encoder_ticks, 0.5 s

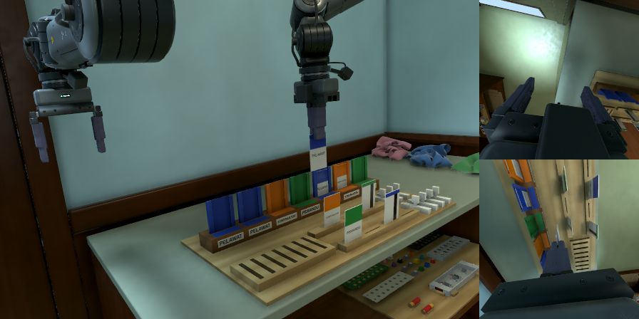R joints 56 47 -94 110 -69 -31 58, 333 -211 232, 0 0 -100, -100 0 0, 1. L joints 16 1 3 83 3 -100 -5, 526 277 260, 0 0 -100, 0 -100 0, 94. Torso joints 692. Base. Camera -225 380 349, 82 -54 -20, -56 -82 -9
2683,2581,978,3302,1265,1690,2710,1,2234,2062,2078,2995,2076,914,1987,94,692,0,0,2048

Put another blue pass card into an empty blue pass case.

2763,2319,960,3080,1218,1765,2781,0,2233,2062,2079,2996,2076,914,1987,94,692,0,0,2048
